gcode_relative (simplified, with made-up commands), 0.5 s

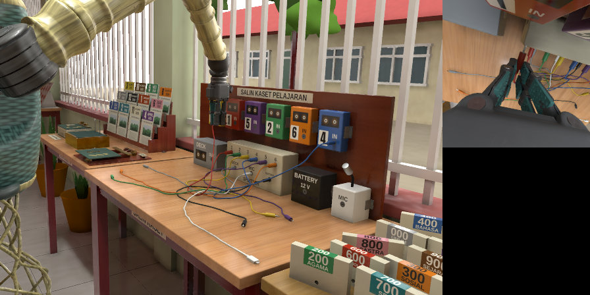R 897 -82 232, 0 0 -100, -27 -96 0, 10. Base. Camera -324 -1123 425, 76 63 -18, 64 -76 3

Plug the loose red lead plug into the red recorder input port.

G91 G1 X15.7 Y-3.5 Z-2.2 A0.3 B0.2 C0.5 S0.2
